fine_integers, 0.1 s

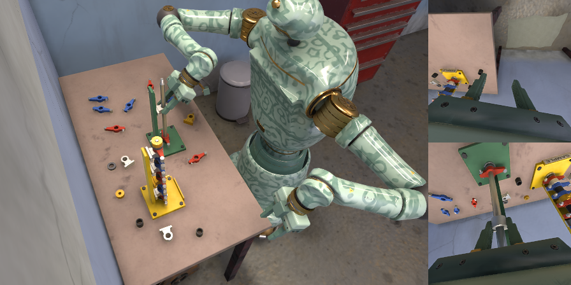R 524 -106 206, 68 0 -73, 1 100 0, 29. L 402 402 177, 41 -9 -91, 21 98 0, 56. Base. Camera 759 621 1018, -32 -51 -80, -90 44 8
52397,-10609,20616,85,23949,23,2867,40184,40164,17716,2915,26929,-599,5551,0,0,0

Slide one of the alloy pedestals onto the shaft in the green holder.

52443,-10601,15069,79,23985,34,0,40228,40187,17668,2915,26934,-604,5551,15,-4,4
